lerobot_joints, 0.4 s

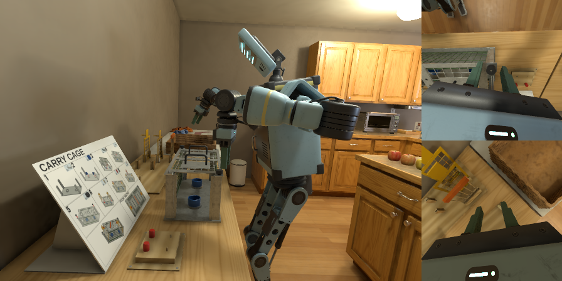R joints 111 69 -92 128 -112 95 92, 428 -361 1119, 41 -29 -86, -58 -82 0, 40. L joints 43 86 -26 123 -89 97 -163, 324 434 1064, 0 -1 -100, 30 95 -1, 40. Torso joints 506. Base. Camera 426 1168 1270, -7 -98 -17, -100 6 5
{"right_j1.pos": 110.6, "right_j2.pos": 68.9, "right_j3.pos": -91.8, "right_j4.pos": 127.9, "right_j5.pos": -112.4, "right_j6.pos": 95.3, "right_j7.pos": 92.1, "right_grip.pos": 37, "left_j1.pos": 43.0, "left_j2.pos": 86.3, "left_j3.pos": -26.3, "left_j4.pos": 122.8, "left_j5.pos": -88.6, "left_j6.pos": 96.7, "left_j7.pos": -162.6, "left_grip.pos": 36, "t1.pos": 506.3, "forward.pos": 0.0, "left.pos": 0.0, "turn_left.pos": 0.0}

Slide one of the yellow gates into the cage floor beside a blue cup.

{"right_j1.pos": 110.6, "right_j2.pos": 68.9, "right_j3.pos": -91.8, "right_j4.pos": 127.9, "right_j5.pos": -112.4, "right_j6.pos": 95.2, "right_j7.pos": 92.1, "right_grip.pos": 37, "left_j1.pos": 43.0, "left_j2.pos": 86.2, "left_j3.pos": -26.3, "left_j4.pos": 122.8, "left_j5.pos": -88.7, "left_j6.pos": 96.8, "left_j7.pos": -162.6, "left_grip.pos": 36, "t1.pos": 506.3, "forward.pos": 9.7, "left.pos": -49.8, "turn_left.pos": 9.4}
